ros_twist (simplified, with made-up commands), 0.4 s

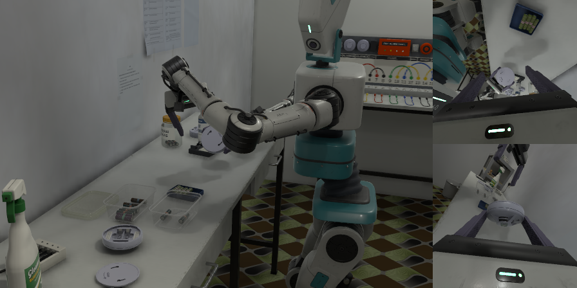R 421 -9 121, 43 90 -10, 81 -34 48, 102. L 426 181 220, -11 -60 -79, 95 17 -26, 116. Base. Camera 1 1657 648, 23 -92 -30, -97 -25 2

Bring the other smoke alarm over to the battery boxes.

right_twist: {linear: {x: -0.014, y: 0.233, z: 0.003}, angular: {x: 0.70, y: 0.41, z: 0.15}}
right_gripper: {position: 0.092}
left_twist: {linear: {x: -0.007, y: -0.034, z: -0.045}, angular: {x: -0.06, y: -0.29, z: -0.39}}
left_gripper: {position: 0.116}
cmd_vel: {linear: {x: 0.000, y: 0.000}, angular: {z: 0.000}}
